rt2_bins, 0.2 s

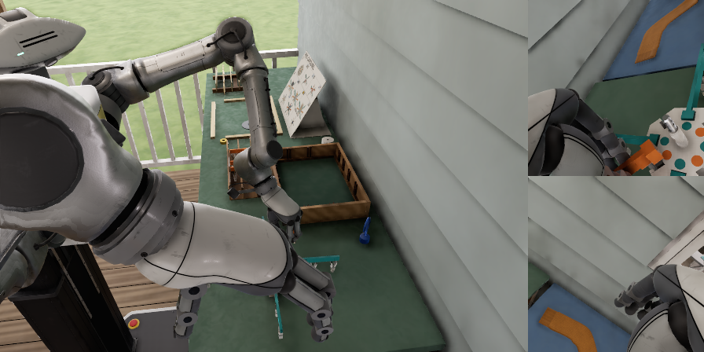R 443 -531 547, 0 0 -100, 100 0 0, 104, tips 9 -10 133, 25 112 135, 7 113 135, -11 113 131. L 548 -41 120, 5 -5 -100, -71 70 -7, 1, tips 17 -41 134, 25 -58 135, 7 -58 135, -11 -46 60. Base. Camera 451 -730 852, 6 80 -59, 99 -10 -4

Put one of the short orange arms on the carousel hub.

0 128 128 128 128 128 128 0 128 128 128 128 128 128 128 128 128 128 128 128 128 128 126 128 128 128 255 128 128 128 128 128 128 128 128 128 128 128 128 128 128 128
